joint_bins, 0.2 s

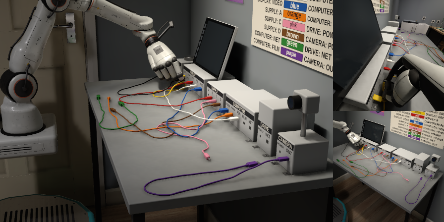R joints -20 22 94 -71 77 124, 717 51 831, 48 0 -88, -6 -100 -3, 0, tips 25 54 154, 27 79 157, 9 65 88, -14 61 79, -32 60 72. Torso joints 290. Base. Camera 189 -1816 1327, 23 92 -31, 97 -24 -1

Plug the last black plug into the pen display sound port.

129 130 125 128 128 127 0 128 128 128 128 128 128 128 128 128 128 128 128 128 128 128 128 128 128 128
